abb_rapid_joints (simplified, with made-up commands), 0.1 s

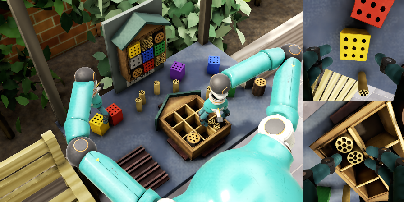R joints 106 86 -60 144 102 -91 24, 346 -213 84, 8 -3 -100, 50 87 1, 39, tips 0 -28 145, 12 28 146, -12 26 147. L joints 121 45 -80 57 -81 93 -118, 652 143 97, 1 0 -100, -92 -39 -1, 72, tips 0 45 145, 12 -44 147, -12 -43 147. Torso joints 372. Base. Camera -215 451 1222, 54 -36 -76, -61 -79 -5
T_ROB_R: MoveAbsJ [106.3,86.3,-60.3,143.9,101.6,-90.8,23.7], v10, fine, tool0;
T_ROB_R: g_MoveTo 38.6;
T_ROB_R: Set_thumb [0.0,-28.3,145.4];
T_ROB_R: Set_index [11.5,28.4,146.2];
T_ROB_R: Set_middle [-11.5,26.5,146.6];
T_ROB_L: MoveAbsJ [121.5,45.2,-79.6,57.4,-81.5,93.4,-118.0], v10, fine, tool0;
T_ROB_L: g_MoveTo 71.6;
T_ROB_L: Set_thumb [0.0,45.0,145.4];
T_ROB_L: Set_index [11.5,-44.1,146.9];
T_ROB_L: Set_middle [-11.5,-43.4,146.8];
Set_torso [372.4];
Set_base [0.0,0.0,0.0];

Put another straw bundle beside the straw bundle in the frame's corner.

T_ROB_R: g_MoveTo 41.1;
T_ROB_R: Set_thumb [0.0,-29.5,145.3];
T_ROB_R: Set_index [11.5,28.5,146.3];
T_ROB_R: Set_middle [-11.5,28.0,146.7];
T_ROB_L: g_MoveTo 72.2;
T_ROB_L: Set_thumb [0.0,45.3,145.4];
T_ROB_L: Set_index [11.5,-44.5,146.9];
T_ROB_L: Set_middle [-11.5,-43.6,146.7];
